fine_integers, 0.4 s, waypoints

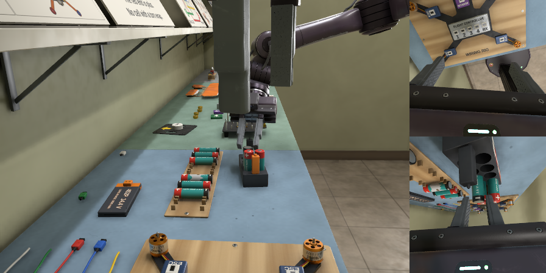R 556 -56 81, -14 75 -65, -98 -19 0, 26. L 378 389 289, 0 0 -100, 0 -100 0, 110. Base. Camera 286 672 333, 45 -85 -29, -89 -45 -4
55632,-5571,8055,-18888,15548,8712,2603,37842,38873,28864,31398,-8,-45,11000,0,0,0

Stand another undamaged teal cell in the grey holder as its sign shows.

56562,-1885,11081,-21763,11213,3579,2603,37794,38818,28900,31406,-8,-21,11000,-1,-2,1
